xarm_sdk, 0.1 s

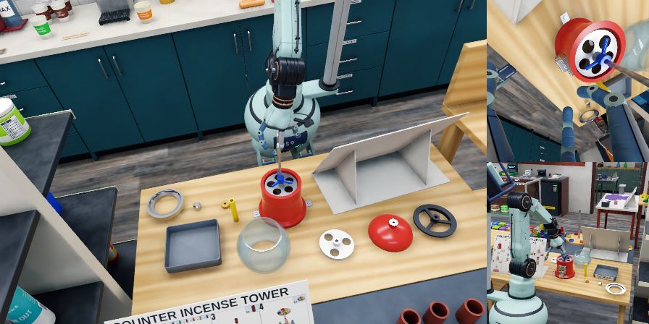R 299 -121 201, 13 -25 -96, 48 -83 28, 89, tips 0 -108 130, 22 12 147, -22 12 147. Base. Camera 1082 -255 939, -71 3 -70, 16 98 -12
arm.set_servo_cartesian([299.4, -120.6, 201.5, 163.7, 0.8, 29.6])
arm.set_gripper_position(535)
arm.move_thumb(0.0, -108.0, 130.2)
arm.move_index(21.8, 12.4, 146.7)
arm.move_middle(-21.8, 12.5, 146.9)
base.move(0.0, 0.0, 0.0)

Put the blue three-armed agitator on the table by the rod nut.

arm.set_servo_cartesian([337.5, -87.6, 201.8, 158.7, 0.4, 29.5])
arm.set_gripper_position(541)
arm.move_thumb(0.0, -110.0, 129.2)
arm.move_index(21.8, 12.3, 146.8)
arm.move_middle(-21.7, 12.4, 146.9)
base.move(0.0, -0.1, 0.0)
